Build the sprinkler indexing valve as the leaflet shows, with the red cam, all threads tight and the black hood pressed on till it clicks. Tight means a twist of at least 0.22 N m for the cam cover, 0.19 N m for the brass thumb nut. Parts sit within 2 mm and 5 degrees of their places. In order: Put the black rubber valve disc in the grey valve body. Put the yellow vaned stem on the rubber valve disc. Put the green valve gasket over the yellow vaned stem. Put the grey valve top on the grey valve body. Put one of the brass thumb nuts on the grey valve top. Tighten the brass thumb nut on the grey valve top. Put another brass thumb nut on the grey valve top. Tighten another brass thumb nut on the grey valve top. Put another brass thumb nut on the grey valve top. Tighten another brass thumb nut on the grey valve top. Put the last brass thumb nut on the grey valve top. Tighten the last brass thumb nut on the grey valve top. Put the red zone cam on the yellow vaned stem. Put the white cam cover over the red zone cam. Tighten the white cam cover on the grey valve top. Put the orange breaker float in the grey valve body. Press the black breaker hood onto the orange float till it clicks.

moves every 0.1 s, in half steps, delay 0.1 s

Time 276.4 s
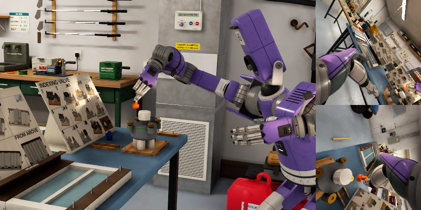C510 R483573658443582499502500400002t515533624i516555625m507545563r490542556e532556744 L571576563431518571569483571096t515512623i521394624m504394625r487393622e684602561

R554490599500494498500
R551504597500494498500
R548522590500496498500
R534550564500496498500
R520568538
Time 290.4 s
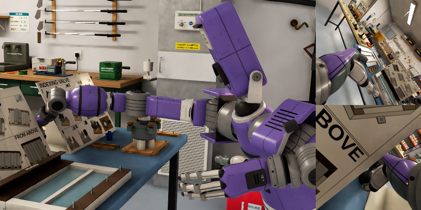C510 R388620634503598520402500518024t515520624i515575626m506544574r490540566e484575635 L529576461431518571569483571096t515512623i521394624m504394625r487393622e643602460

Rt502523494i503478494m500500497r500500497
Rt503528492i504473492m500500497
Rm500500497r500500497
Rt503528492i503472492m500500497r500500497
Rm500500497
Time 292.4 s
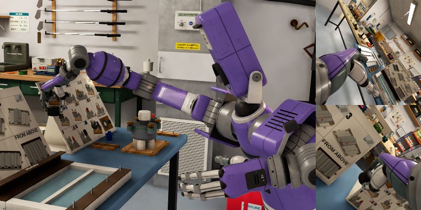C510 R410578627502598521402499517022t515522624i517573625m506545563r490543555e493560648 L529576461431518571569483571096t515512623i521394624m504394625r487393622e643602459

R596470535500490498500
R598486554499482498500
R594502564499476496500
R592508569499472496500t504528491
R592508571500472498500
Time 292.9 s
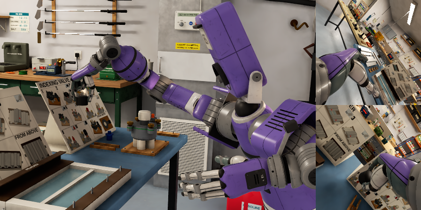C510 R435571636500598521400498506022t515522624i517573625m506545563r490543555e507565665 L529576461431518571569483571096t515512623i521394624m504394625r487393622e643602459

R592508571500472498500
R592508571499472498500e588540544
R590508571499472498500e594534539 Le502496500
R588508570500472498500e595530533
R592508571500472498500e595528525
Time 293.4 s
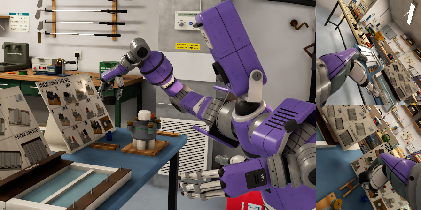C510 R458573655495598520402499481022t516522624i517574626m506545563r490543555e531576678 L529576461431518571569483571096t515512623i521394624m504394625r487393622e643602460

R592506571499472498500e595522517 Le500502500
R590508571500472498500e594518510
R588510570500472498500e591510505
R590512571499472498500e595504500
R583520565499474498500e585508496
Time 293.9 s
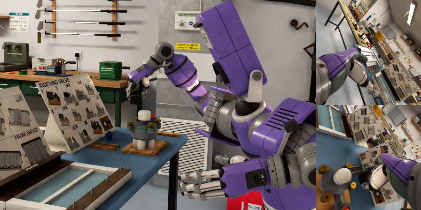C510 R482575674490598519410499457022t516522624i517574626m506545563r490543555e556582682 L529576461431518571569483571096t515512623i521394624m504394625r487393622e643602460

R569532554500478500500
R547544536500486500500
R521546517500494498500
R505538505
hold
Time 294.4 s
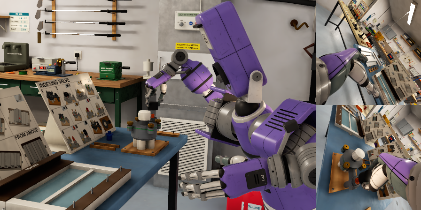C510 R497584685487598517418499443022t516522624i517574626m506545563r490543555e572587680 L529576461431518571569483571096t515512623i521394624m504394625r487393622e643602460

R500504500500500500500
hold
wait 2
R501502502
R501506502
R501510502
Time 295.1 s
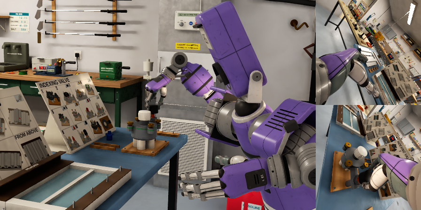C510 R497587686488598517418500443022t516522624i517574626m506545563r490543555e573588680 L529576461431518571569483571096t515512623i521394624m504394625r487393622e643602460

R500512500
R500512500
R500510500
R500510500
R500512500
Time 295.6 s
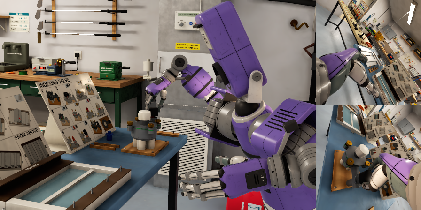C510 R497590686488598517418500443022t516522624i517574626m506545563r490543555e574590679 L529576461431518571569483571096t515512623i521394624m504394625r487393622e643602460

R500512500
R500512500
R500512498
R500512498
R500510500
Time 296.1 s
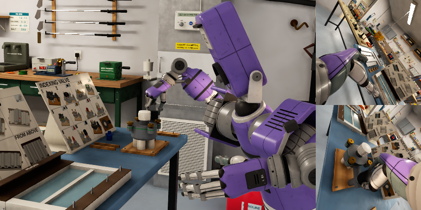C510 R497593686488598517418500443022t516522624i517574626m506545563r490543555e575591679 L529576461431518571569483571096t515512623i521394624m504394625r487393622e643602460

R500508500
R500504500
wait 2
R500504500
R500508500
R500512500
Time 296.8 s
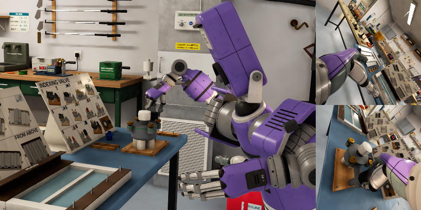C510 R497594686487598517418500443022t516522624i517574625m506545563r490543555e576592678 L529576461431518571569483571096t515512623i521394624m504394625r487393622e643602460

R500516500
R500520502t505527492
hold
R498500501t502527492
hold
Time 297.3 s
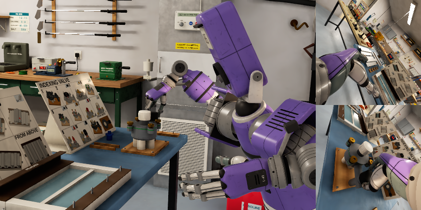C510 R497595685487598517418499443022t516522624i516574625m506545563r490543555e577592678 L529576461431518571569483571096t515512623i521394624m504394625r487393622e643602460

R500502502500500500500
hold
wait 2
R500500502
R500496502
R500494502
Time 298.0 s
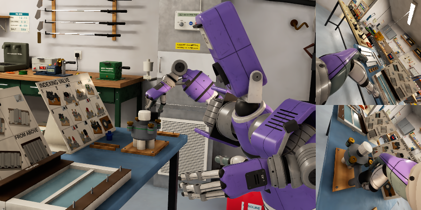C510 R497594686487598517418499443022t516522624i517574625m506545563r490543555e576592678 L529576461431518571569483571096t515512623i521394624m504394625r487393622e643602460

hold
hold
R500500500
hold
hold
hold
R500500500
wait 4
Rt500514497i500485497
Rt501500500i500499500
Rt500499500i500501500
Rt500499500i501502500
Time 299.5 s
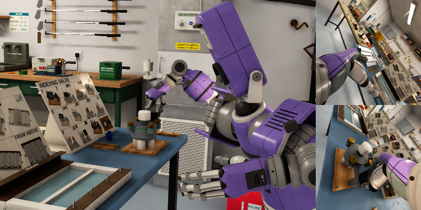C510 R497594686487598517418499443025t516520624i517575626m506545563r490543555e576592678 L529576461431518571569483571096t515512623i521394624m504394625r487393622e643602460

Rt500499500
Rt500498500i500502500
Rt499492500i499507500m500499504r500498504
Rt499493500i498506500m500499506r500497506
Rt499496500i498503500m500500506r500498508
Ri499499500m500500506
Rm500500505r500500504
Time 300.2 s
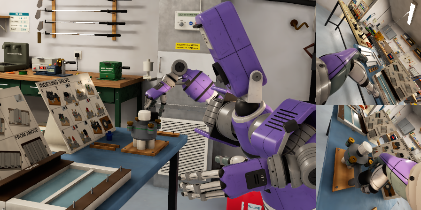C510 R497594686487598517418500443035t515513624i515582626m506544568r490540561e576592678 L529576461431518571569483571096t515512623i521394624m504394625r487393622e643602460

Rm500499504
Rr500500502
Rm500500501
hold
R500480500
R500444500
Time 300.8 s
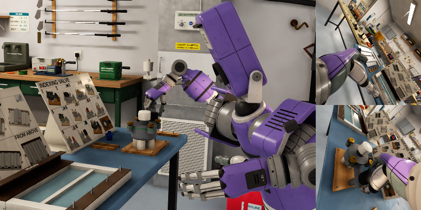C510 R497594686487598517418500443034t515513624i515581626m506543574r490540566e576592678 L529576461431518571569483571096t515512623i521394624m504394625r487393622e643602460

R509418490
R520410470
R535416449
R545432433e523462497
R546446429e530468495
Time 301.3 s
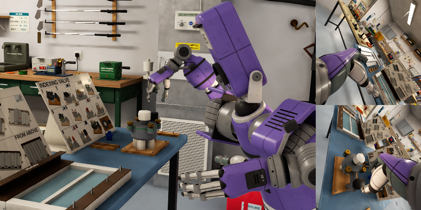C510 R501576680487598517418500443034t515513624i515581626m506543574r490541566e573582681 L529576461431518571569483571096t515512623i521394624m504394625r487393622e643602460

R539460439
R526474459
R513490480
hold
hold
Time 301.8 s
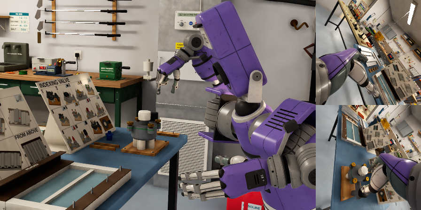C510 R510566667487598518418500443034t515513624i515581626m506543574r490541566e578577680 L529576461431518571569483571096t515512623i521394624m504394625r487393622e643602460

hold
hold
hold
hold
hold
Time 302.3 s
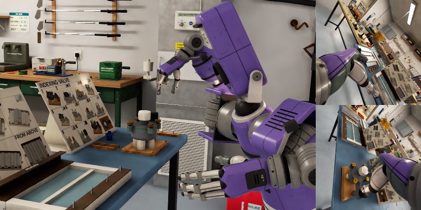C510 R510566667487598517418500443034t515513624i515581626m506543574r490541566e578577680 L529576461431518571569483571096t515512623i521394624m504394625r487393622e643602460

hold
hold
hold
hold
hold
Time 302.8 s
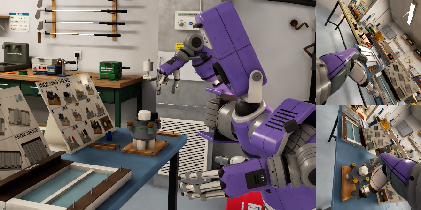C510 R510566667487598517418500443034t515513624i515581626m506543574r490541566e578577680 L529576461431518571569483571096t515512623i521394624m504394625r487393622e643602460

done
